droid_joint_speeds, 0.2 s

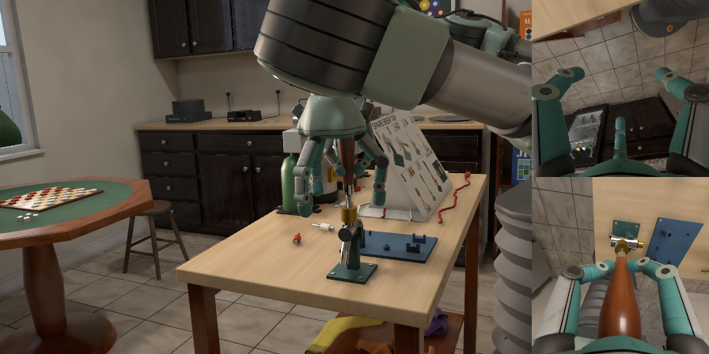R joints 113 -6 -99 68 -97 107 -46, 481 113 222, -4 1 -100, -11 -99 -1, 20, tips 0 -17 145, 16 9 145, -16 9 145. L joints 135 63 -115 125 -103 113 -128, 357 314 229, -1 0 -100, -85 -52 0, 110, tips 0 63 146, 55 -32 147, -55 -32 147. Torso joints 357. Base. Camera -65 847 411, 71 -67 -21, -70 -71 -7

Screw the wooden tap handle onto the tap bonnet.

[-0.05, 0.01, -0.01, 0.04, -0.02, -0.05, 0.06, 0.96, 0.000, 0.000, 0.000, 0.000, 0.000, 0.000, 0.004, -0.005, -0.004, 0.00, 0.00, 0.00, 0.00, 0.00, 0.00, 0.00, 0.22, 0.000, 0.000, 0.000, 0.000, 0.000, 0.000, 0.000, 0.000, 0.000, 0.000, 0.000, 0.000, 0.00]
